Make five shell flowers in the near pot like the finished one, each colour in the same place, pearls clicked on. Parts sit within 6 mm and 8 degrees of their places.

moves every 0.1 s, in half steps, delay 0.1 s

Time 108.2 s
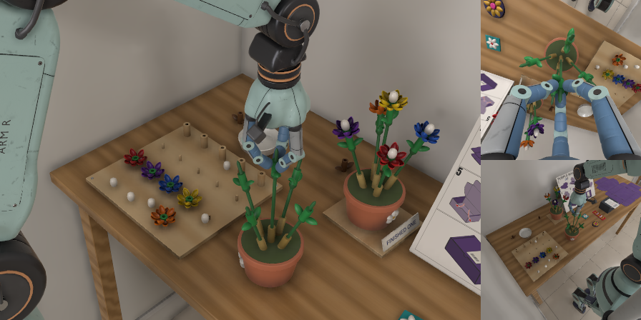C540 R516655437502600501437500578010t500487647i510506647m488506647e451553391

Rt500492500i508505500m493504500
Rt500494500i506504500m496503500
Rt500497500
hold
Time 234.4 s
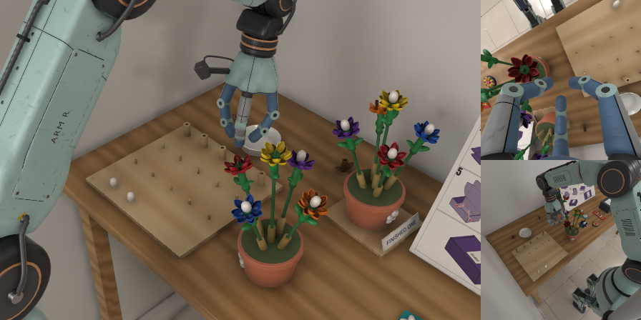C540 R501666467486597478515524596027t500479646i519511647m481511647e464568417

R411552519512492495500
R411554519512492495500
R413552520513492496500
R414554518513492496500
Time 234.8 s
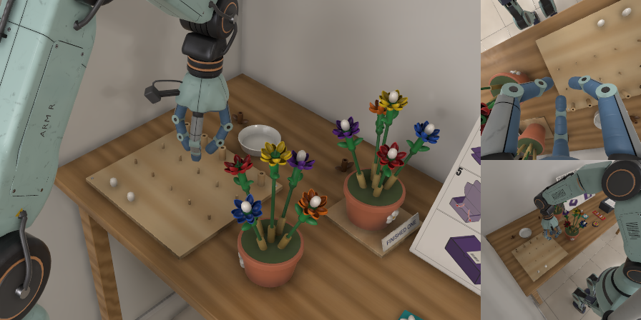C540 R482678472492599486510515598027t500479646i519511647m481511647e456565417

R416556517512492495500
R416558519512492495500
R416560519512492495500
R421562517512492495500
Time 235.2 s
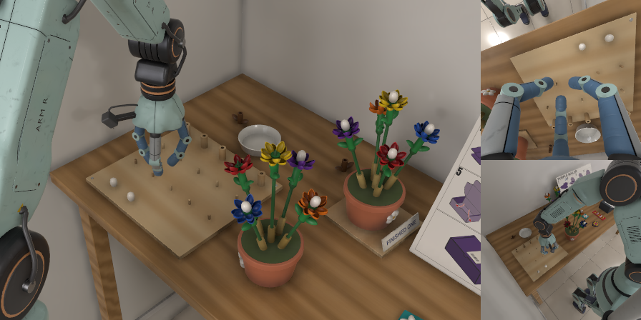C540 R463691476497600494505506600027t500479646i519511647m481511647e450564420

R431560516509492496500
R447556511505496498500
R469544507504498500500
R487524502
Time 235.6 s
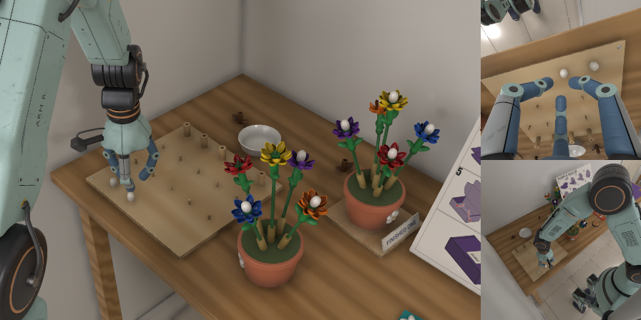C540 R450703479500600499500501600027t500479646i519511647m481511647e445568427

R497508501
hold
hold
R499518502
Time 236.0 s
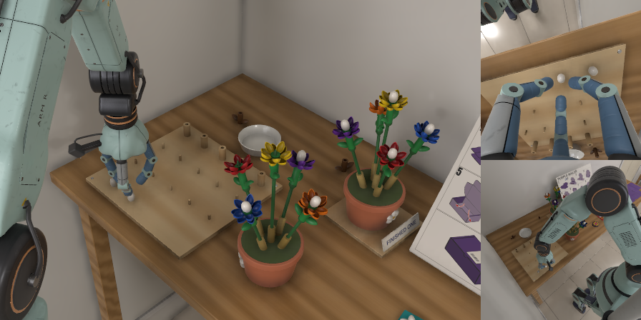C540 R449705479500600500500500600027t500479646i519511647m481511647e445570429

R499534502t500504500i495497500m504497500
R499536502
R500526500t500504500i495497500m504497500
R501514498t500504500i495497499m505498500
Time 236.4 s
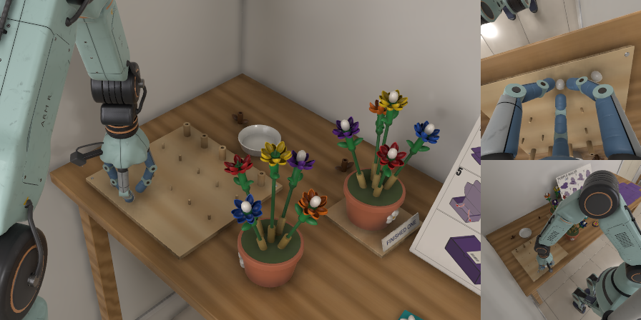C540 R449712480500600500500500600018t500483646i514508647m485508647e446574434

Rt500504500i495497500m505498500
Rt500504500i495497500m505498500
Rt500504500i496497500m505497500
Rt500502499i497498498m503498498
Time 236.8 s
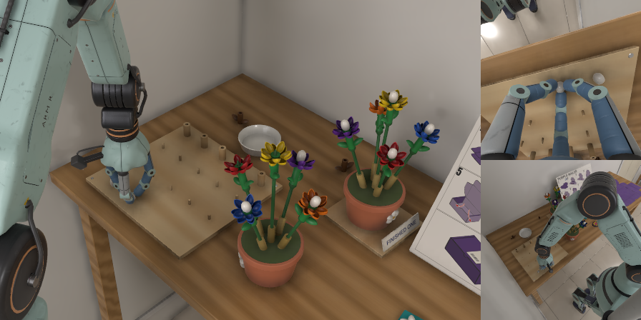C540 R449712480500600500500500600011t500486647i511506648m489507647e446574434

Rt500505497i493496495m507496495
hold
hold
R505476498
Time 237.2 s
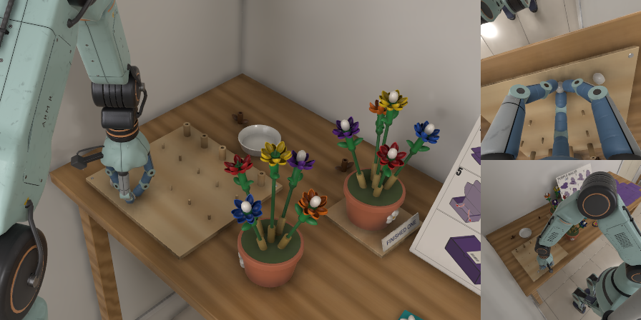C540 R449713479500600500500500600009t500486646i510506646m489506646e446574434

R513450493498500499500m506496497
R529428484494500495500
R545416474492500489500
R556414471490500488500
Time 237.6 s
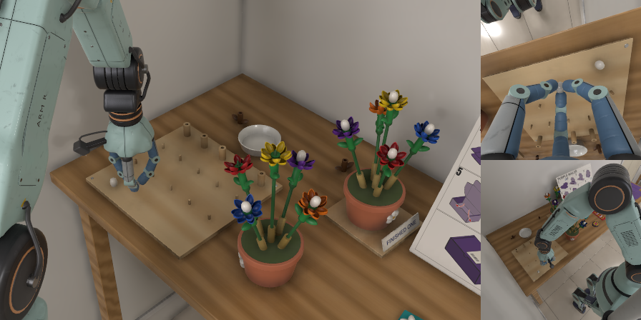C540 R454701477503600498500502600009t500486646i510506646m489506646e446569427

R561416466489500487500
R565418466489500487500
R565418466489500487500
R566420465490500485500
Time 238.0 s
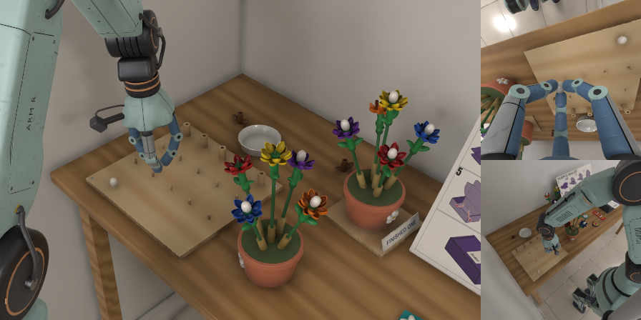C540 R467682470511599491500509600009t500486646i510506646m489506646e446560414

R566422465488500485500
R570422465487500486500
R571424463489500487500
R572430461490500485500
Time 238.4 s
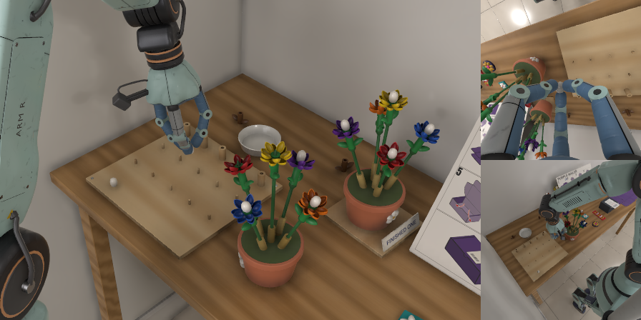C540 R482665462521596483501517599009t500486646i510506646m489506646e445555404

R572440461490500485500
R561466466491502491500
R547490475
R525502486
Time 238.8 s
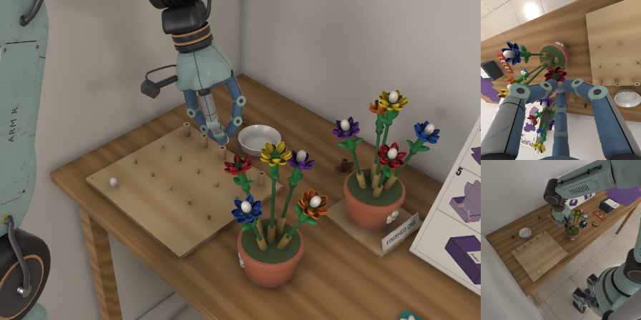C540 R496654453527593477504522597009t500486646i510506646m489506646e445553398

hold
hold
hold
R503516499498500499500
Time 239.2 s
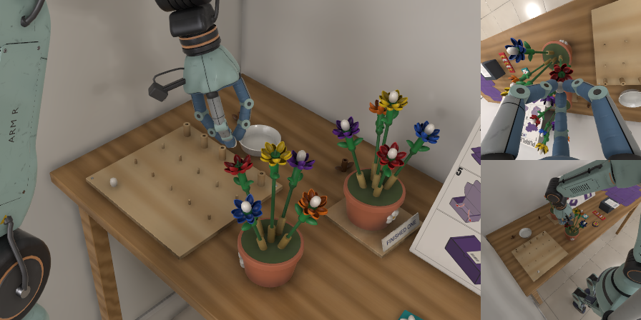C540 R498655452528593477504523597009t500486646i510506646m489506646e446553398

R505530498
R505528498
R504520497
R503514495
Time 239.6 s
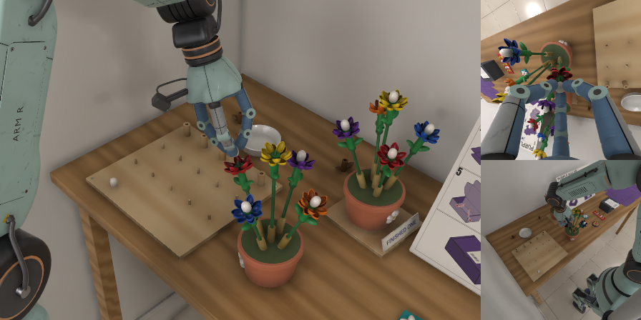C540 R499660452528593476504524597009t500486646i510506646m489506646e447554400

R505512496
R504512497
R504512497
hold
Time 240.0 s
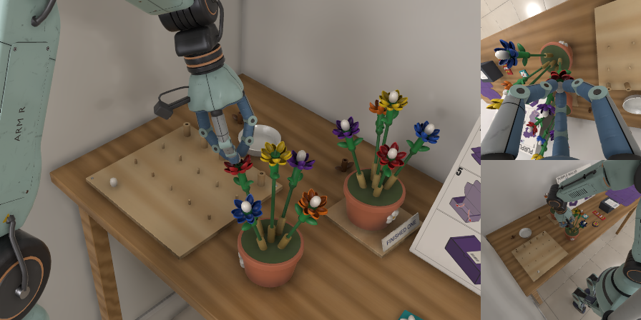C540 R500663451528593476504524597009t500486646i510506646m489506646e448555401

hold
hold
R503508499t500508496i490495494m510493494
R506518497t500512494i485492491m515491491
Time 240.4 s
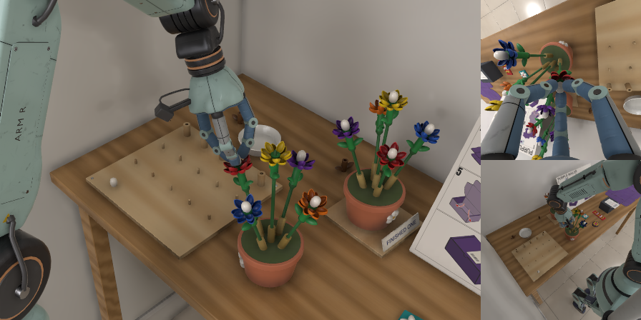C540 R500663451528593476504523597009t500486646i510506646m489506646e448555401

R507524495
R506528492m515491491
R507526490i485491491
R508526493
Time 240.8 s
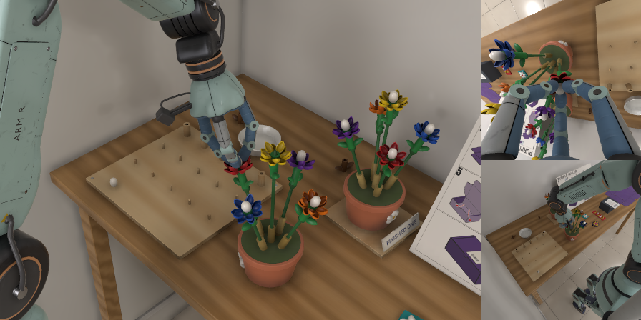C540 R501665451529593477504523597007t500487645i509505645m490506645e449555402

hold
R505524494
R502512496
R498498499
R496488503
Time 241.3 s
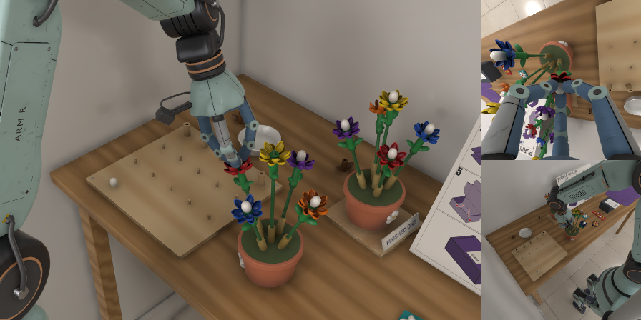C540 R501664451529593477504523597008t500487645i509505645m489506645e449555402

R495482504
hold
R497496501
hold
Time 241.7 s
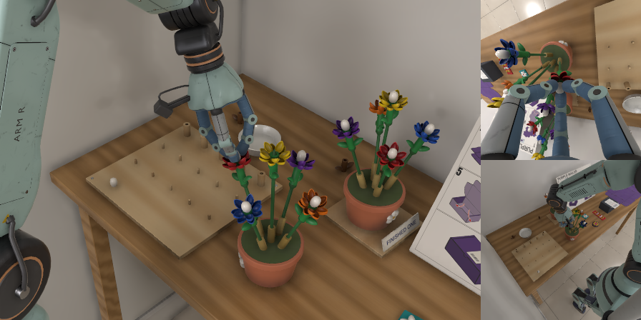C540 R500662451528593477504523597008t500487646i509505646m490506646e448555401

hold
R504506497
R505514496t500509496i488493493m512493493
Rt500503499i496498498m504498498
Rt500499500i501501500m499501500
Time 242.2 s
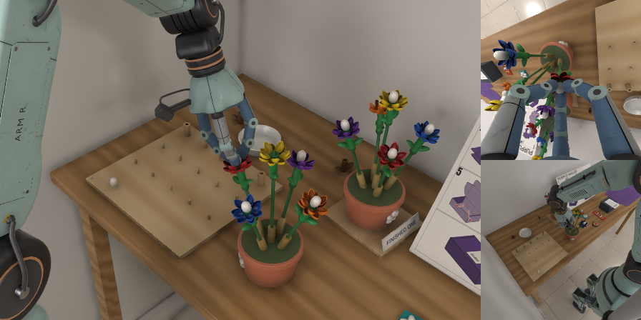C540 R501664451528593476504524597009t500486646i510505646m489506646e448555402

R500500500t500497500i503502500m497502500
hold
hold
hold
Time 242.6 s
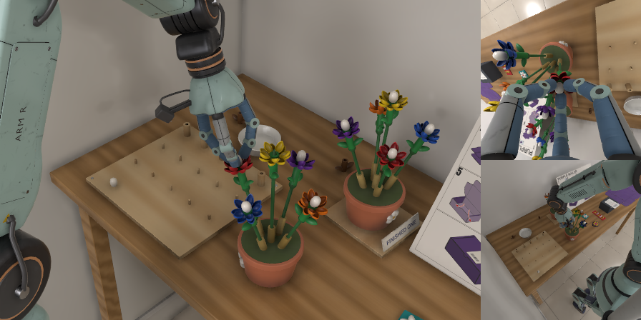C540 R501663451528593476504523597014t500484646i512507646m487508646e448555402

Ri502501500m499501500
hold
Rm499500500
hold
Rt500499500i503502501m499501500
R496490503t500496500i506504501m496502500
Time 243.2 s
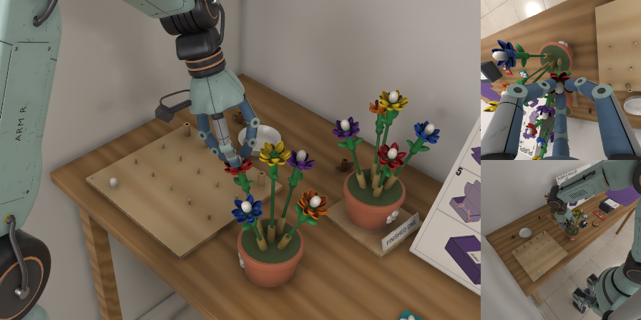C540 R500663451528593476504523597016t500484646i513508646m486508646e448555402

R492476507t500495501i507504501m496502501
R477474517502500501500i504502501m497502501
R455484530503498504500i501500500
R435508543503494506500
